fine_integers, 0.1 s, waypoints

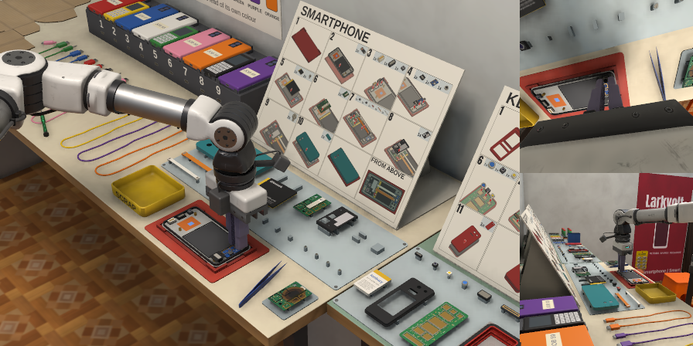R 684 -163 25, -3 1 -100, -28 -96 -1, 8. Camera -232 -897 949, 67 49 -56, 57 -82 -5
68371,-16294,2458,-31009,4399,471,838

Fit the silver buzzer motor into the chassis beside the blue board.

68422,-16300,2097,-31025,4403,312,8
